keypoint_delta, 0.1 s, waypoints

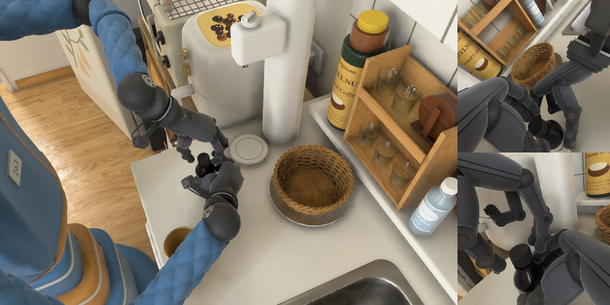R -87 744 516, -56 63 55, 70 0 72, 40, tips 17 17 123, 26 73 125, 6 74 124, -14 43 56. L -91 685 519, 0 100 1, -100 0 -6, 38, tips 17 -19 124, 26 -73 125, 6 -74 125, -13 -40 67. Camera 1673, -4 79 61, 100 5 0

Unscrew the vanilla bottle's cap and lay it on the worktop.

R500500500511501511490501490t502531491i499483496m500484495r500500500 L500499500497501513505501486t501500500i500500500m500499500r500500500
